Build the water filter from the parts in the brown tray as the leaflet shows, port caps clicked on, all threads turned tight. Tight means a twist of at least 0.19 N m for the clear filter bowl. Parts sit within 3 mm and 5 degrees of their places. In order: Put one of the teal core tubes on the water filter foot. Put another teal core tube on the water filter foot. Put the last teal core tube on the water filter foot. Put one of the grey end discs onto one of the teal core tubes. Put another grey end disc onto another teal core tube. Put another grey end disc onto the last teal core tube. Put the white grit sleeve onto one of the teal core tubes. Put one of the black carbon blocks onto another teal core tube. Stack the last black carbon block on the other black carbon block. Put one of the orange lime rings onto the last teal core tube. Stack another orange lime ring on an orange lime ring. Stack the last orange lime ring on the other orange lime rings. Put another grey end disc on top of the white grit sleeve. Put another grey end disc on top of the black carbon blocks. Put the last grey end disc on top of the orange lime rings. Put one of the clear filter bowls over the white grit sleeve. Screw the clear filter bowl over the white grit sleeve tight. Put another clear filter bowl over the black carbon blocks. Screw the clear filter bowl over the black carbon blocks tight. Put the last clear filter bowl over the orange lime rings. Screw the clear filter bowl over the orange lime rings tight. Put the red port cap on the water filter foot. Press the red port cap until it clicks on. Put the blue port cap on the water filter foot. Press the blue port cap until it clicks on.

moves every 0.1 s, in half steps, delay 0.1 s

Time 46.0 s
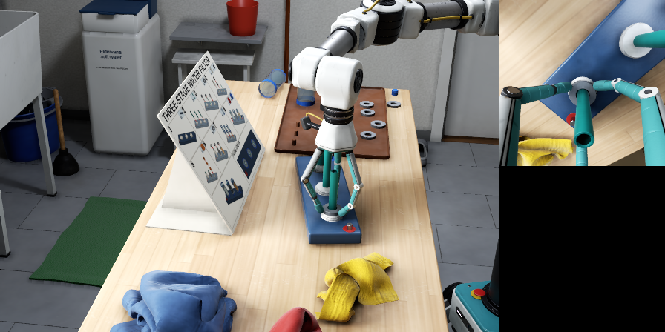C527 R543692578499600501596500527038t500476699i523513699m477513699e577614661

R503468499t500498500i502501500m498501500
R503442499t500493500i505503500m495503500
R503418499i503502500m496502500
R503390499i502501500
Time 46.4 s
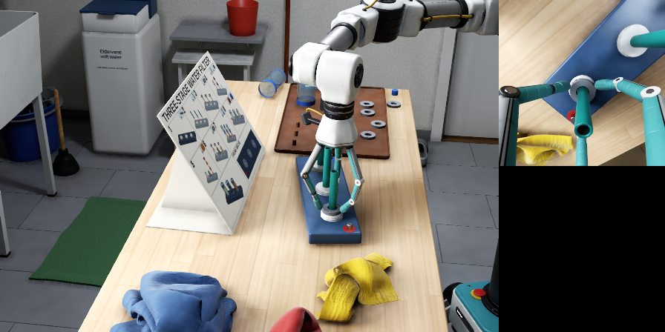C527 R543688578499600501596500527046t500472699i526515699m474515699e577612661

R504368502
R509362518t500499500
R517370539
R526404576500502500500
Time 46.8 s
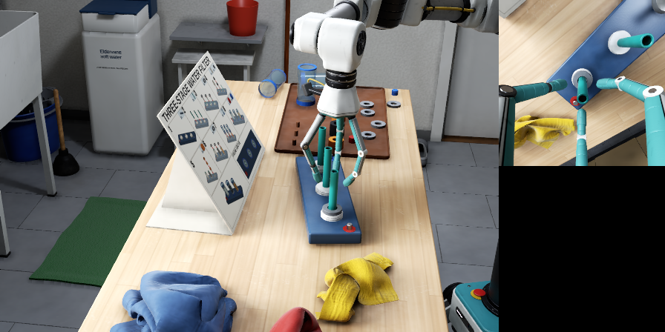C527 R543670579499600500596501527052t500468699i528516699m472516699e578602661

R535444609
R542482632500504500500
R545508640501504498500
R548524644501506498500
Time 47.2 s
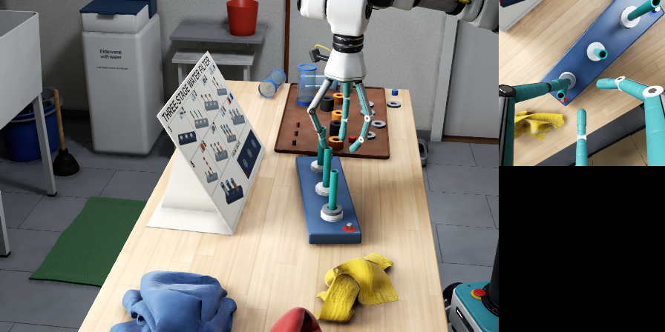C527 R547659590499600500596501526052t500467699i528516699m472516699e575595677

R549532642
R549534642501506498500
R547536641501506498500e507518647
R547536641e517514644
